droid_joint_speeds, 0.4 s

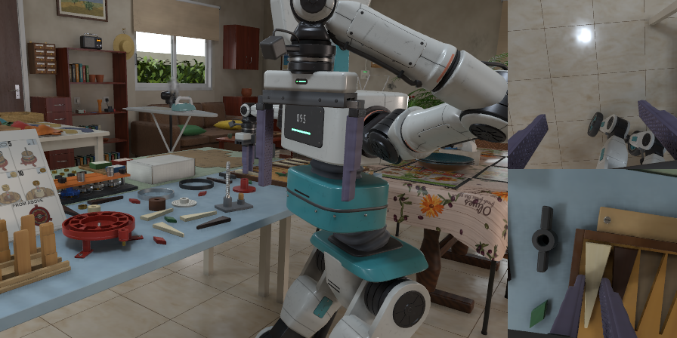R joints 95 127 -93 62 87 -89 -6, -17 -782 33, 0 0 -100, -86 -51 0, 21. L joints 145 74 -114 101 -69 115 -117, 360 420 271, 0 0 -100, 56 -83 0, 128. Torso joints 290. Base. Camera 680 1008 427, -37 -91 -20, -93 37 3

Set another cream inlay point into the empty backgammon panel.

[0.01, -0.02, -0.02, -0.05, 0.01, -0.01, -0.02, 0.72, 0.00, 0.00, 0.00, 0.00, 0.00, 0.00, 0.00, 0.00, 0.000, 0.000, 0.000, 0.000]
